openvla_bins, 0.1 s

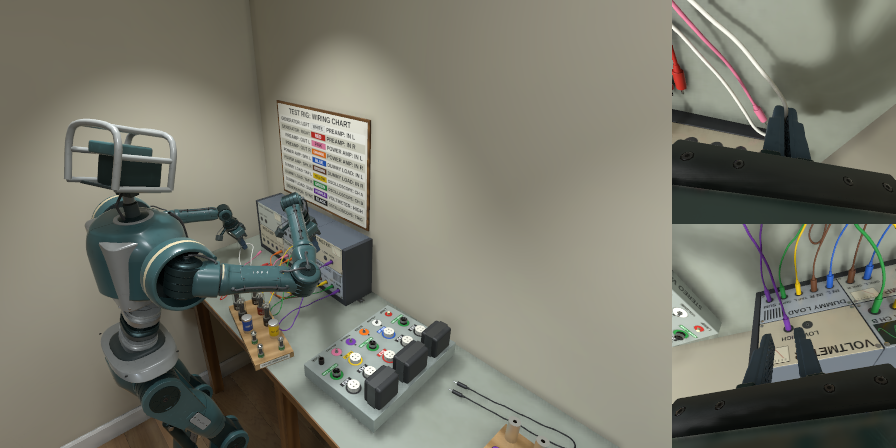R -80 82 1459, 31 72 62, -64 -32 70, 25. L -429 104 1901, 28 74 62, -66 -31 68, 3. Base. Camera 1779, -2 -90 -44

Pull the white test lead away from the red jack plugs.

128 128 128 128 128 128 57 123 124 134 128 125 127 0 128 128 128
